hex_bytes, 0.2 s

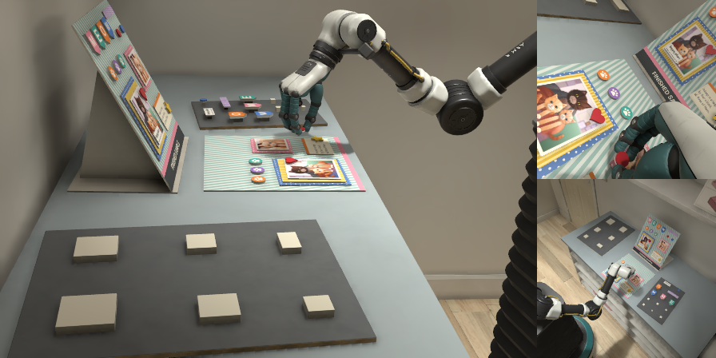R 85 442 1329, 0 100 0, -82 0 -57, 10, tips 15 34 124, 24 60 125, 6 59 125, -10 43 56, -22 42 51. Base. Camera 506, 1 39 92, 100 -4 0

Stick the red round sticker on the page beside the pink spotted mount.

80B7EA7EF7F77F9800FFF8008008008008008008008008008008008008008008008FC782800
